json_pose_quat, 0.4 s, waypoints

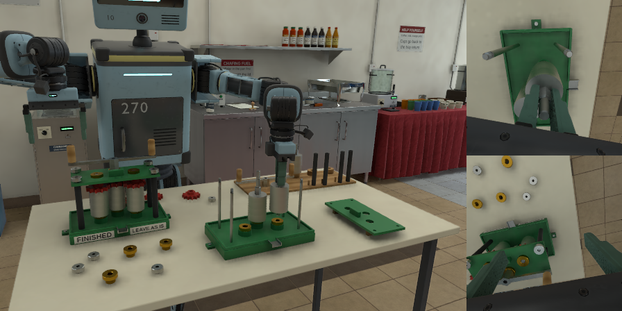R 443 -303 327, 0 0 -100, -1 -100 0, 110. L 590 273 183, 0 0 -100, 96 -27 0, 16. Base. Camera 1473 -272 540, -88 39 -27, 40 91 1
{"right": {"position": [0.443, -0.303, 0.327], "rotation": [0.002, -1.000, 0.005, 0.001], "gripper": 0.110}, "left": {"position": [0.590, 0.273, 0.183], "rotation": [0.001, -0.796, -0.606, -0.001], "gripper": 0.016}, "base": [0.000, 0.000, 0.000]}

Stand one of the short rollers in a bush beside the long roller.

{"right": {"position": [0.442, -0.303, 0.327]}, "left": {"position": [0.589, 0.272, 0.180], "gripper": 0.000}}
